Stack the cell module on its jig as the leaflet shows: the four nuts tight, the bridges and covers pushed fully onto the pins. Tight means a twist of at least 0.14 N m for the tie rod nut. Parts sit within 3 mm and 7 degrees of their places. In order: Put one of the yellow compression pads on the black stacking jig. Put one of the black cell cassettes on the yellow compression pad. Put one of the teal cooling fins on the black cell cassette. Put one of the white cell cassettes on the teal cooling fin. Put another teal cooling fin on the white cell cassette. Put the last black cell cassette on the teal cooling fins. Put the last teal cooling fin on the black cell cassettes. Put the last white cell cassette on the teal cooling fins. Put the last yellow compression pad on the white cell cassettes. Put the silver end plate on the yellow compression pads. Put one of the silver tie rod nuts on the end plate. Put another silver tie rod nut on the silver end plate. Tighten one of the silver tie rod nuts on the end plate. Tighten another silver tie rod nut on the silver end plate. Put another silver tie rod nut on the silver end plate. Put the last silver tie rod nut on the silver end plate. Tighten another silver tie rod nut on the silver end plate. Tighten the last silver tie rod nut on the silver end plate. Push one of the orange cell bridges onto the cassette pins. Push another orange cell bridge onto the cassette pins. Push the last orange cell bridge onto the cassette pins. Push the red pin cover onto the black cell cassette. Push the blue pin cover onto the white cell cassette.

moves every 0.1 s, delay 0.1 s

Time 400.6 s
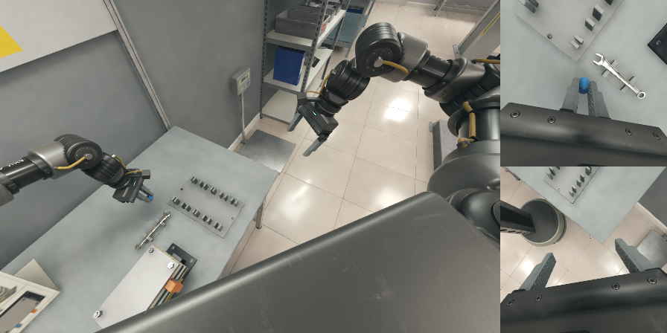C554 R537610354462592495466491594100e616553331 L402661329524597503489506401016e365569277

L550474485511509470500
L550473484511507469500
L550472485511506470500
L548471486512502470500
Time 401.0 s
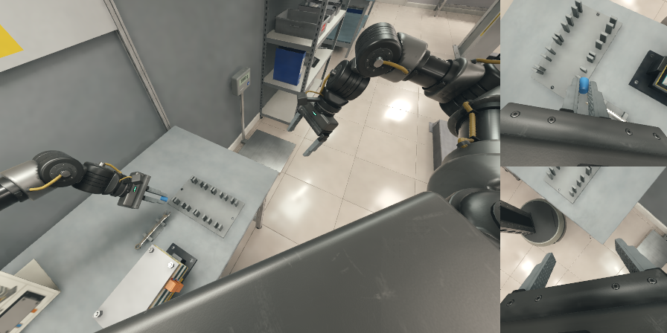C554 R537610354462592495466491594100e617553331 L422651323560579511484525405016e357574264

L545469487513497470500
L542468488513493470500
L540467488513491470500e497532458
L537468490512488471500e501532461
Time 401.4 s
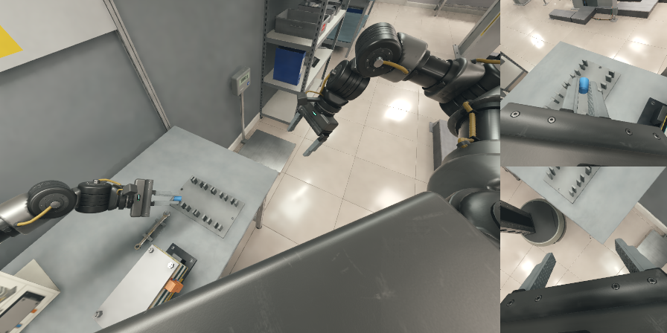C554 R537610354462592495466492594100e617553331 L439639318584548524501544410016e353585249

L534469491510486472500
L529472493508482475500
L525475494506478477500
L521477495505475478500
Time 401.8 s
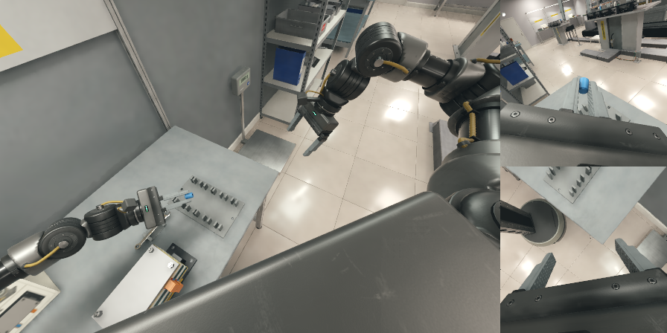C554 R537610354462592495466492594100e617553331 L452627315588514546534548419016e354597235

L518478495504474479500
L514483495502473481500
L512489495499472483500
L509495495495471485500
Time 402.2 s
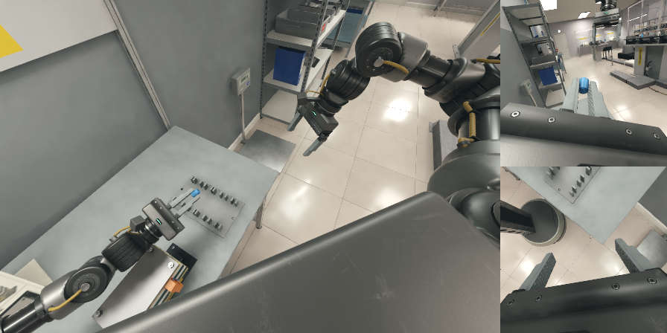C554 R537609354462592495466491594100e617553331 L458619313568491573570537439016e363613222

L506500495493470487500
L504503494491470488500
L504507492489471489500
L504512489487472490500e590535466
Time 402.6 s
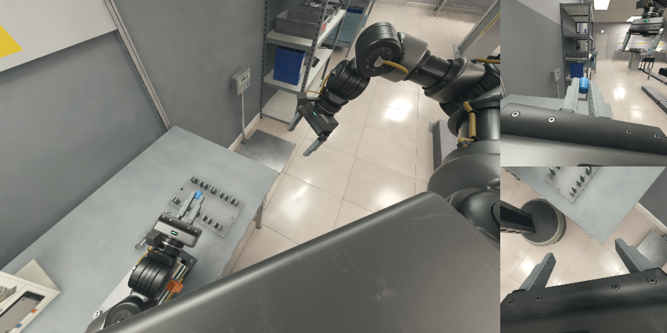C554 R537610354462592495466492594100e617553331 L461618311534490594593518468016e385631209

L503519487485472491500e598526466
L503524485482473492500e603516468
L503528484480474493500e604505471
L504529483480475493500e601496478
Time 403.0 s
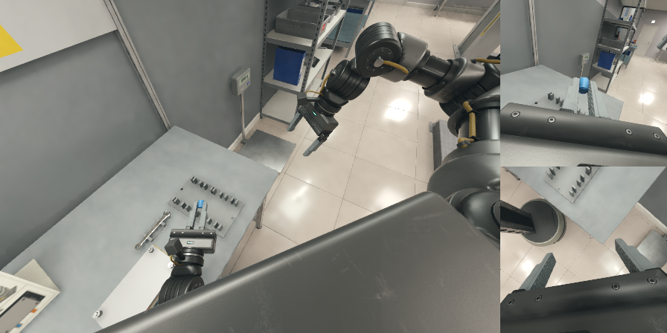C554 R537610354462592495466491594100e617553331 L461625306498508600600504501016e420642196

L504528483481477494500
L503522486485482495500
L502515490489488496500
L501508495494494498500
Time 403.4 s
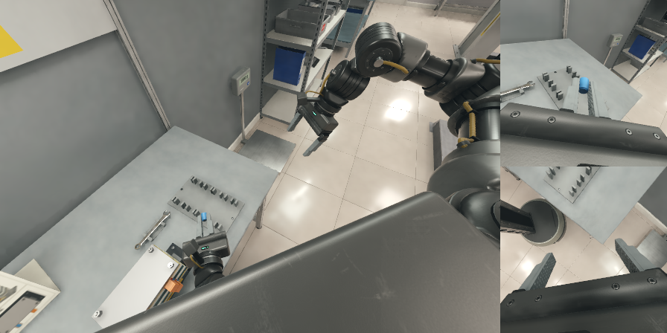C554 R537610354462592495466491594100e616553331 L462634300473531591596500528016e453639188

hold
hold
hold
hold
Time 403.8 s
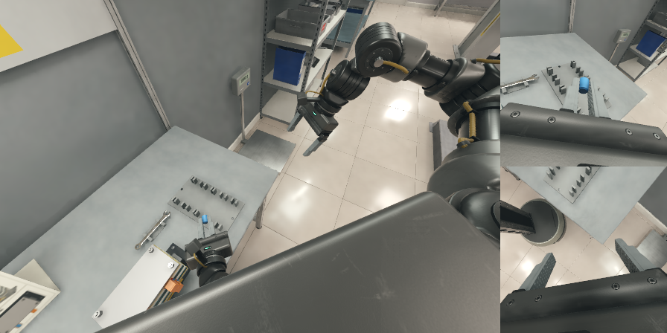C554 R537610354462592495466491594100e617553331 L463636299471535589595500531016e460638188

B499500503
B497500511
B493500524
R498499499 L499500499 B489500537
B486499549
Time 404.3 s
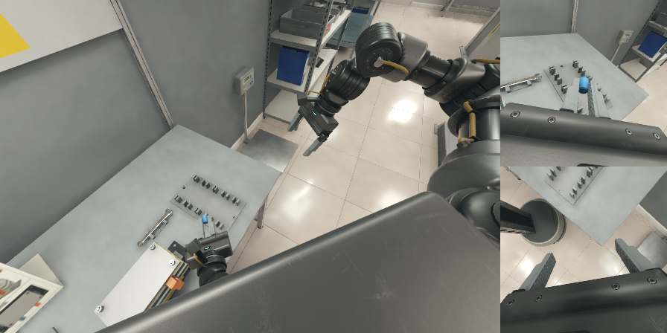C554 R537610354462592495466492594100e616553331 L463636299471535589595500531016e459638188

R498499499 L498499498 B483499559
B480499567
R499500500 L499500499500499500500 B478499572
B477498579
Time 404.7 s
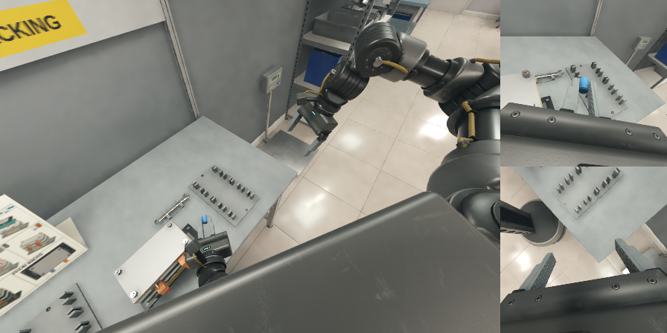C554 R536610354462592495466492594100e616553331 L462636299471535589595500531016e459638188

B477498580
B477498580
B477498577
B478498573
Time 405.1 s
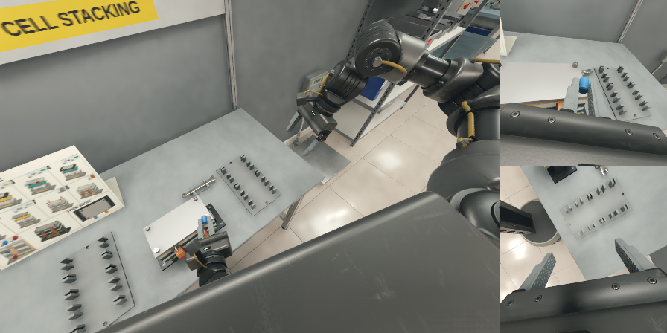C554 R536610354462592495466492594100e616553332 L462636299470535589595500532016e460637188

B480498567
B482499559
B485499548
L501500501 B488499538
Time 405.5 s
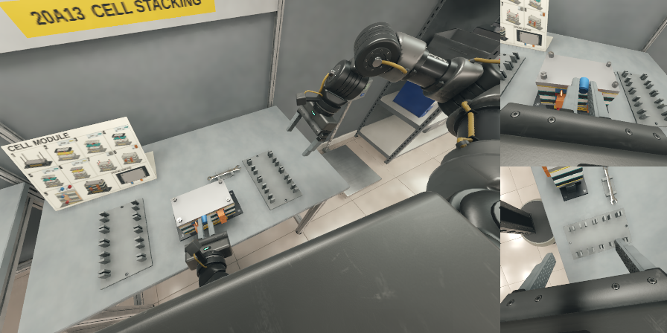C554 R536610354462592495466491594100e616553332 L462636299470535589595500532016e460637188

R501500500 B492499527
B496500513
R502500500 L501500501
hold
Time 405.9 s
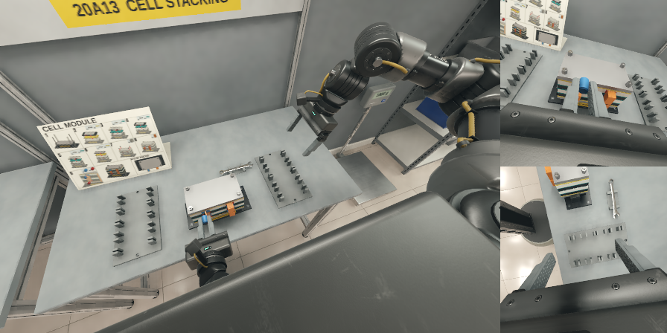C554 R536609354462592495466491594100e616553332 L463636299470535589595500532016e460637188

hold
R500500500
hold
hold
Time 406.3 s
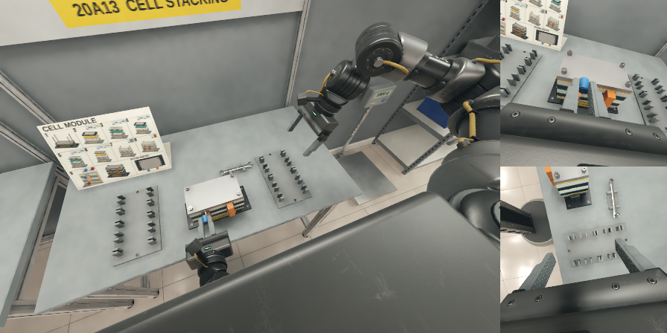C554 R537610354462592495466491594100e616553331 L463636299470535589595500532016e460637188

hold
hold
L500503500
L500508499
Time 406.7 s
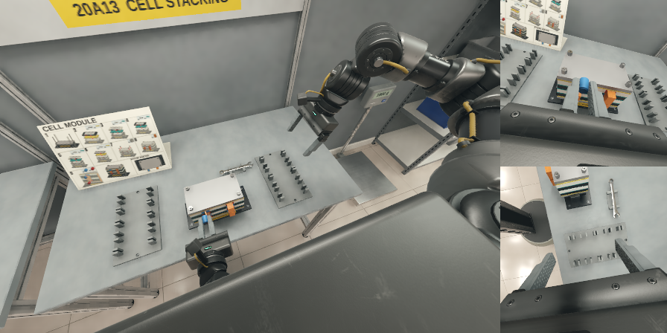C554 R537610354462592495466491594100e616553331 L463636299470535589595500532016e460637188

L499519500
L498529501
L497536504500499500500
L496536507
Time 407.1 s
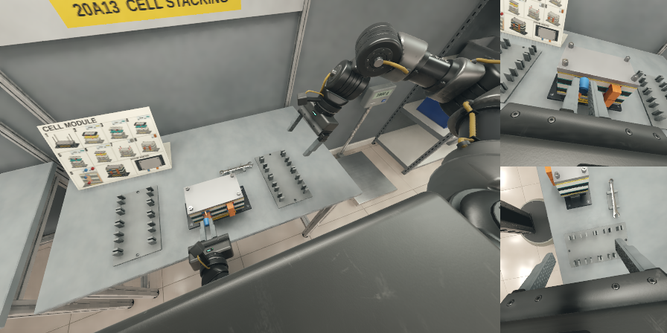C554 R537610354462592495466491594100e616553331 L462644299470534589595500532016e456638188

L495529510500500500500
L495519510
L496509508
L498503505
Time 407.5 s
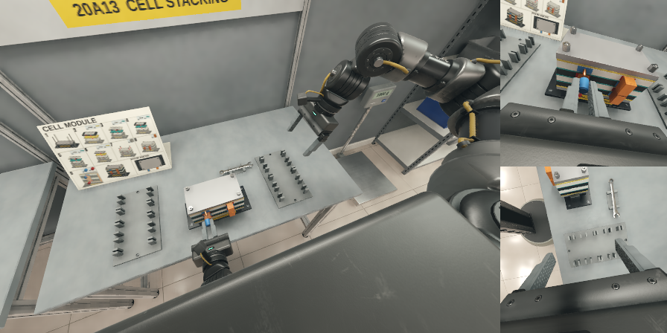C554 R537610354462592495466491594100e617553331 L461654303469534589594500533016e450640190

hold
hold
hold
L500500501
L499500502
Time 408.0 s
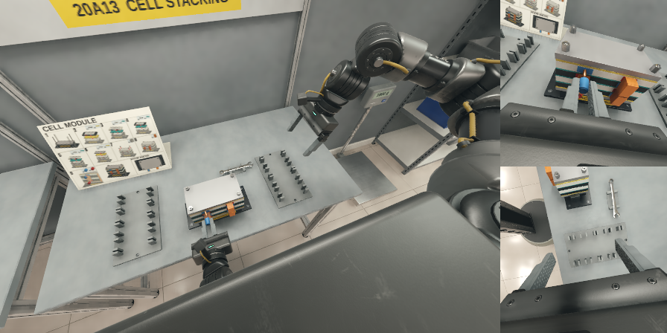C554 R537610354462592495466491594100e616553331 L460654304469534589594500533016e450641192

L499500503
L499499504
L498499505
L498500506
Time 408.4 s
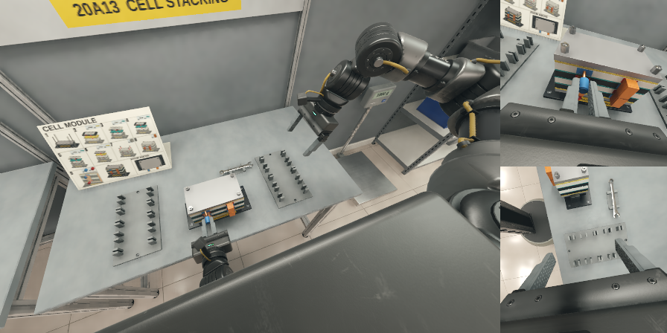C554 R537610354462592495466491594100e617553331 L460654305469534589594500533016e450641192

L498500505
L498500505
L498500505
L498501505
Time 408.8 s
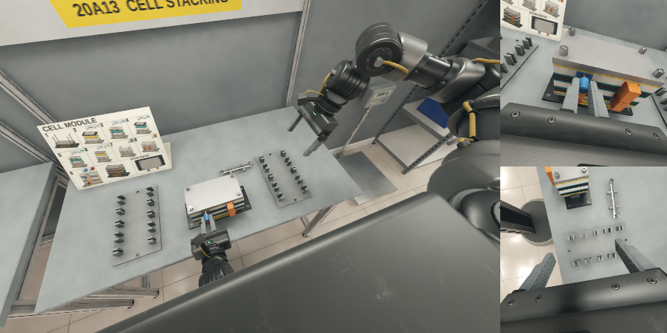C554 R537610354462592495466491594100e617553331 L459654308469534589594500533016e450641194

L498501505
L498501505
L498500505
L498500505e497502507
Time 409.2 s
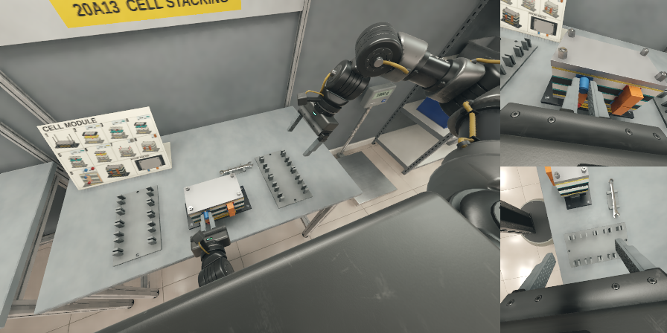C554 R537610354462592495466491594100e617553331 L459655310469534589594500533016e450642196

L498500506
L498500506
L498500507
L497500508
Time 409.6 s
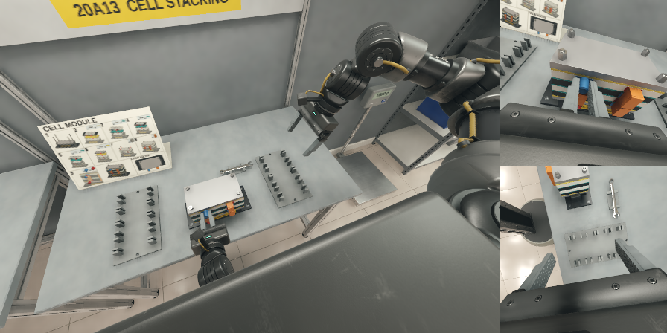C554 R537609354462592495466491594100e616553332 L458655311469535589594500533016e449642199

L497500509
L499501502500500500500
hold
hold
hold
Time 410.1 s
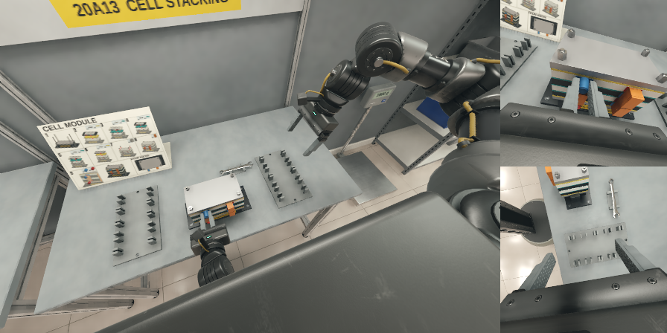C554 R537609354462592495466491594100e616553331 L458655310469535588594500533016e449642198

hold
hold
L500500501
hold
hold
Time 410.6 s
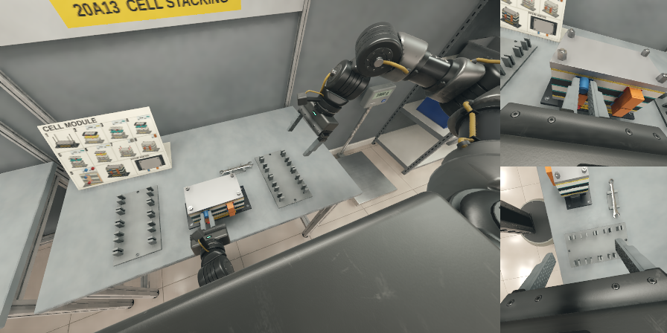C554 R537609354462592495466491594100e616553332 L458655311469535589594500533016e449642198

hold
L500500500
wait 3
L500500500500500500514
hold
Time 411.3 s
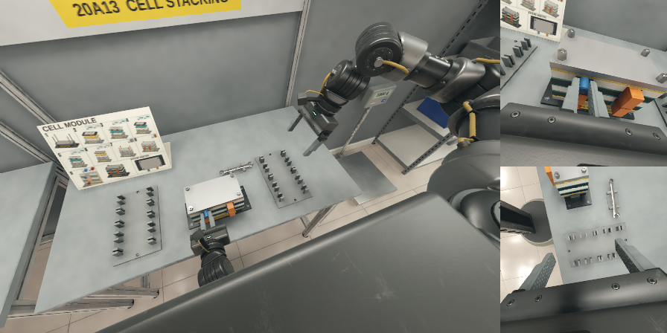C554 R537609354462592495466491594100e617553331 L458655310469535589594500533016e449642197

hold
hold
hold
L501500497
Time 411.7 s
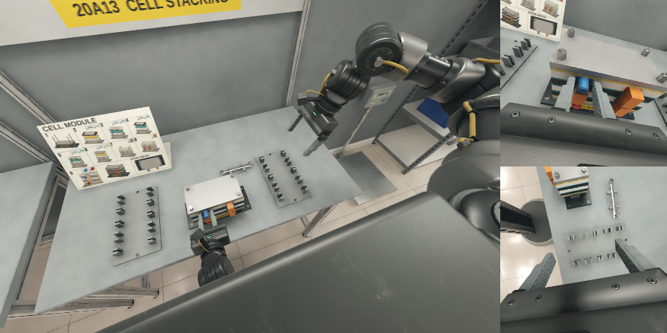C554 R537609354462592495466491594100e616553331 L458655310469535588594500533030e449642197

L503500492501500500500
L505500486
L507500480
L505501482
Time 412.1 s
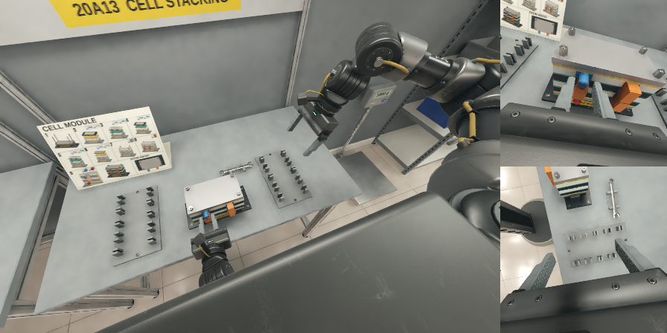C554 R537610354462592495466491594100e617553331 L460655307469534589594500533030e450642195

L500502489
L492503496
L486504499
L485504502
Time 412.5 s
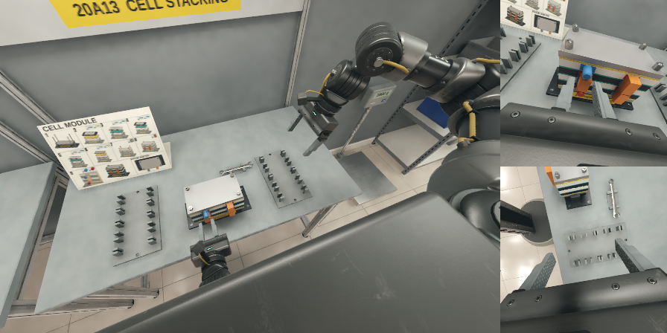C554 R537609354462592495466491594100e616553331 L459655303469534589594500533030e449641190

L489503506
L494501508
L497500508
L499500506
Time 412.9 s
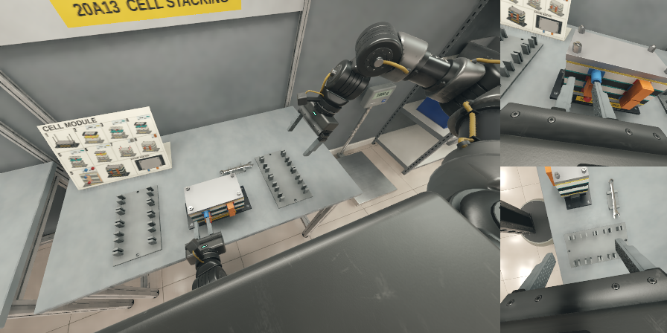C554 R537609354462592495466491594100e617553331 L455656305469534589594500533029e445641192

L498501506
L499501503
L501501499
L503501494
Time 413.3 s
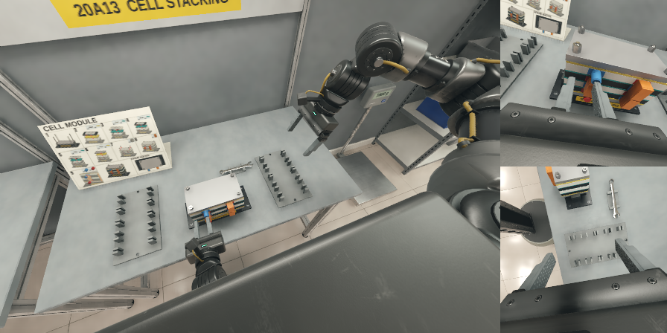C554 R537609354462592495466491594100e616553332 L455656305469534589595500533030e445642192

L504500491
L503499491
hold
hold
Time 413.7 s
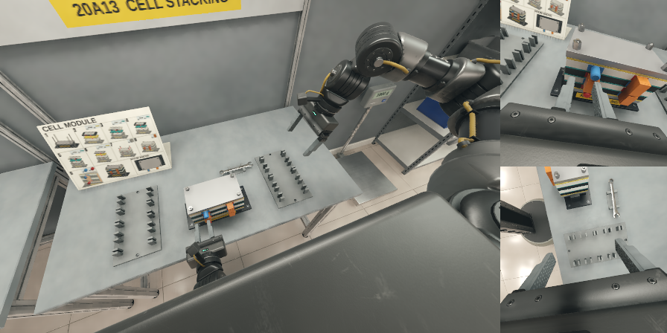C554 R537609354462592495466491594100e616553331 L456656302469534589594500533030e446641189

hold
hold
L501500496
L503499491500500501540
